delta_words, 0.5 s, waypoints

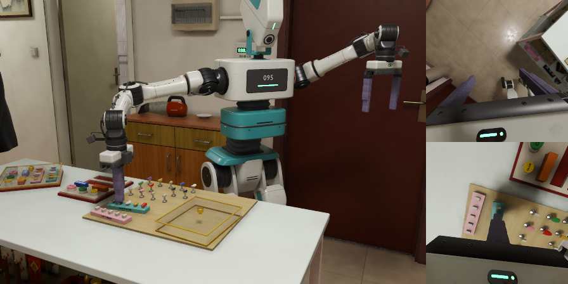R -303 492 1179, 0 100 0, 31 0 95, 0. L 605 225 1388, 0 100 0, -90 0 -44, 128. Base. Camera 538, 0 25 97, 100 0 0

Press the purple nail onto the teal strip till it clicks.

R right 11 up 21 away 5 ccw 9 open 35 L right 0 B500500500
